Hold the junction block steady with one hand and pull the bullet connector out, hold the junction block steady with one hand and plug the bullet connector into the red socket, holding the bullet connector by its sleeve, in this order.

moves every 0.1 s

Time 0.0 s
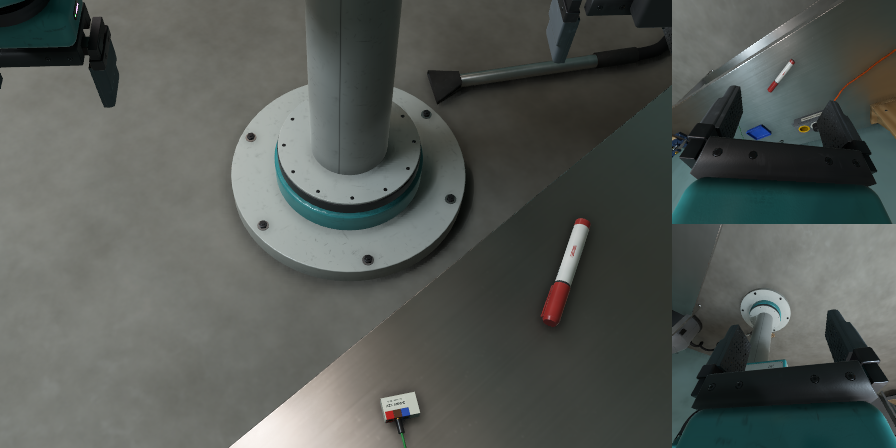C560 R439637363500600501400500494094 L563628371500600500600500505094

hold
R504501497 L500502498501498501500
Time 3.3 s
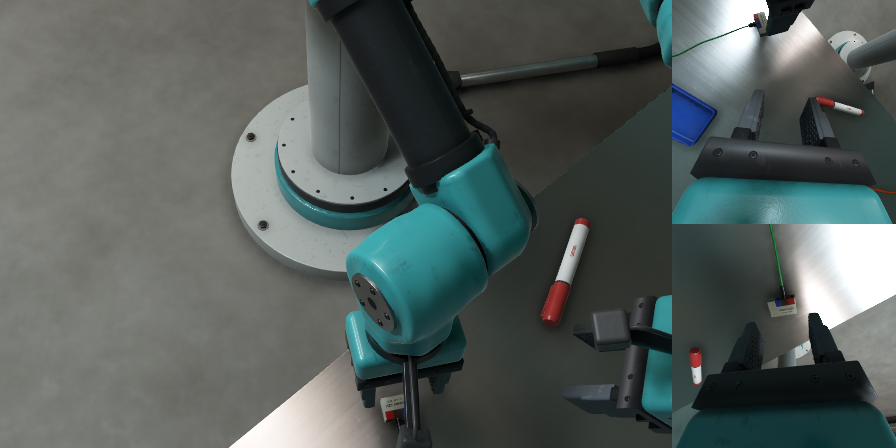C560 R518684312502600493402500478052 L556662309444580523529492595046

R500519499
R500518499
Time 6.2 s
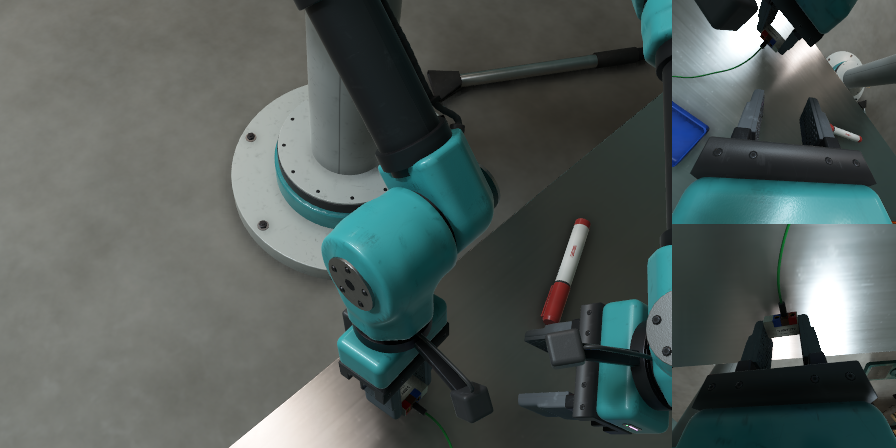C560 R519686312512597478437491423034 L546666309439576521518488598046

R500494501495483499500 L487508500501498500500
R499494501495483500500 L485510501501498500500
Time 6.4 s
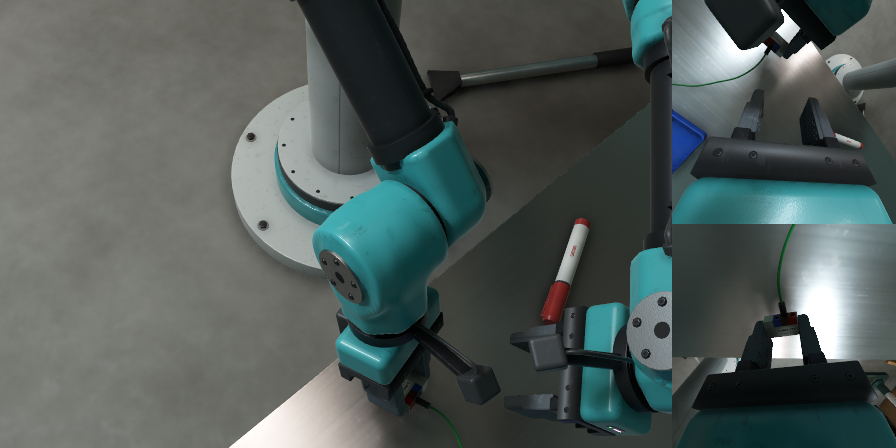C560 R519685312516596477447488416034 L543668309438576520517488598046

R499495502494483500500 L485511501501497501500
R499496503494483500500 L485511501501497501500
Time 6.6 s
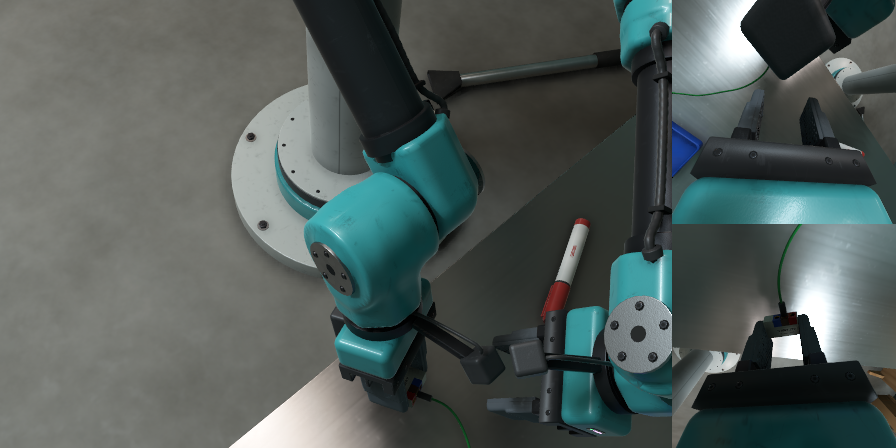C560 R518684312518595475456485411034 L541670310437575520516487598046

R499498503495482500500 L485512500501498501500
R499498502496483500500 L486513501501498501500
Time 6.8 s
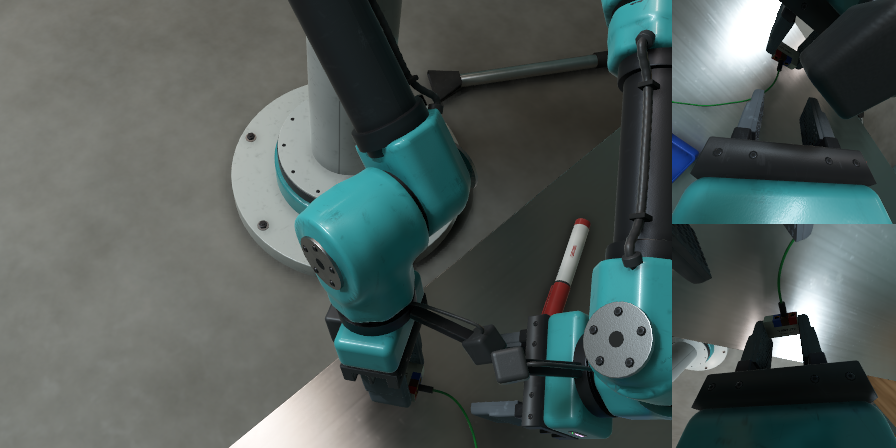C560 R518683313523594474472481406034 L537673310436575520514486598046

R499499501497488500500 L489511501501497501500
R499499501498493500500 L492508501501498500500
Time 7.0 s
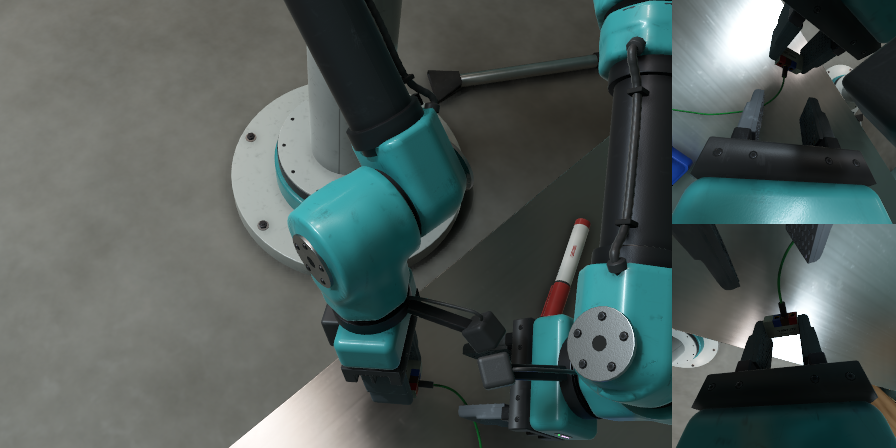C560 R518683313525593474479479405034 L535676310436574519512485598046

R499500500499497500500 L495506500501498500500
L496503500
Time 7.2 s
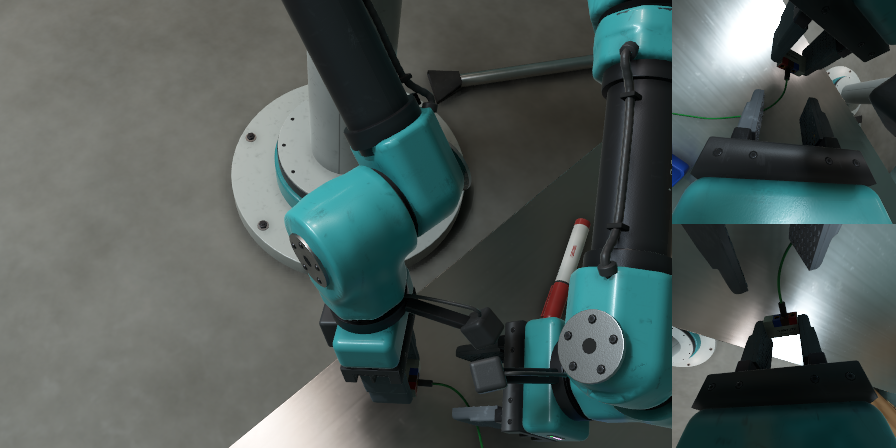C560 R518683313525593474481478404034 L534677310435574518510485598046

L498501500
L499501500
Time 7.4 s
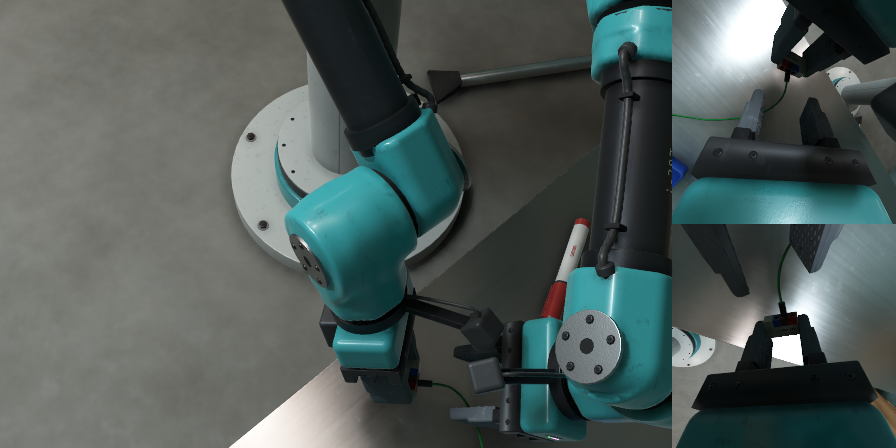C560 R518683313525593474480478404034 L533677310435574518510485598046

hold
hold
hold
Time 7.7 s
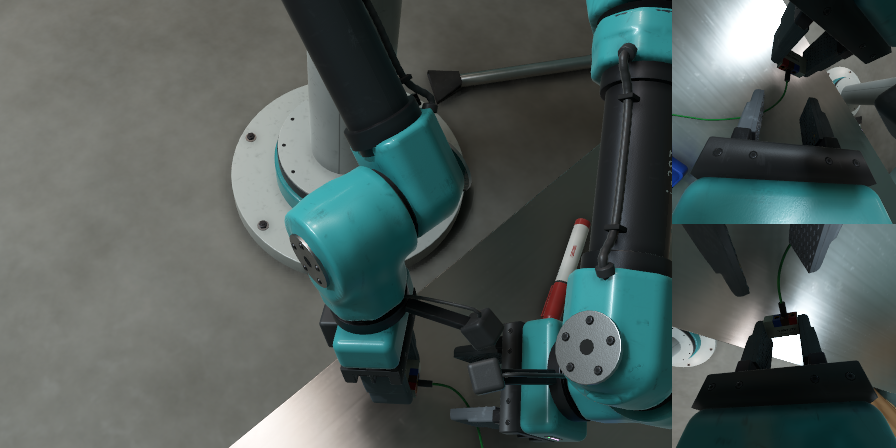C560 R518683313525593474480479404034 L533677310435574518510485598046

L499502500
L497506501
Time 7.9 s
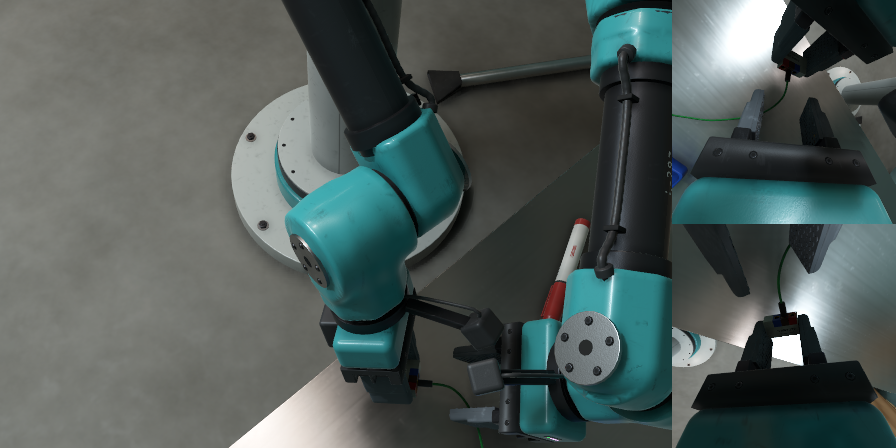C560 R518683313525593474480479404034 L533678310435574518510485598046

L493508502
L489508502500499501474
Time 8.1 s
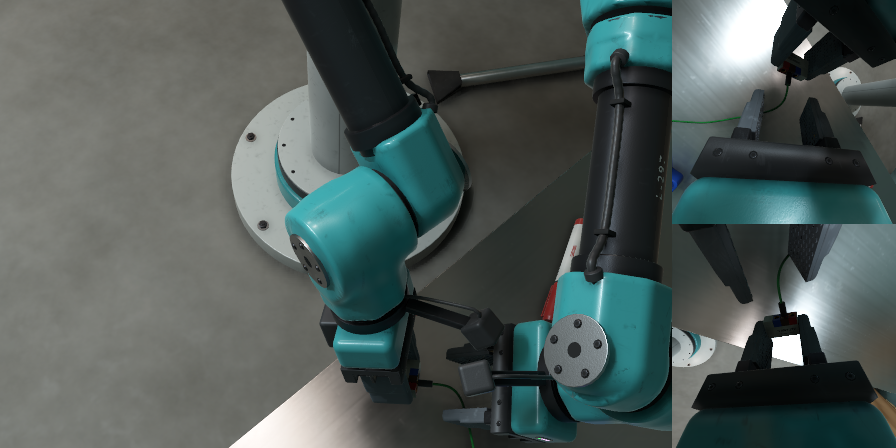C560 R518683313525593474480479404034 L531680311435574518510485598046

L488507502
L489505502
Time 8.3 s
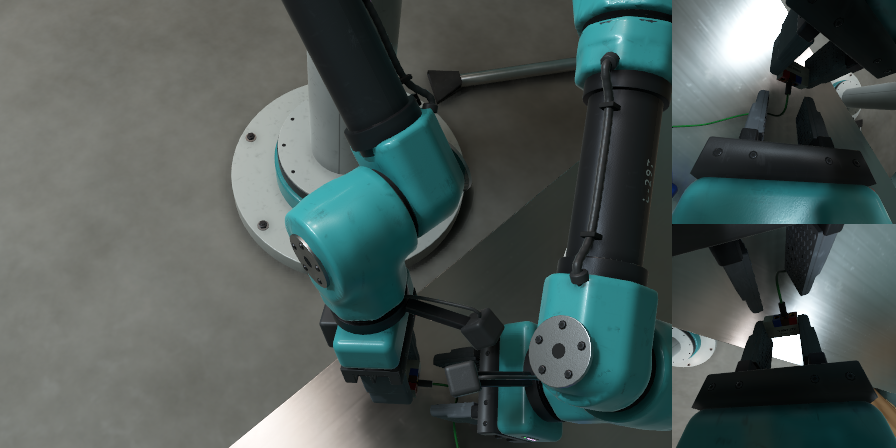C560 R518683313525593474480479404034 L528681311434573518510485598032

L492503501
L495502501
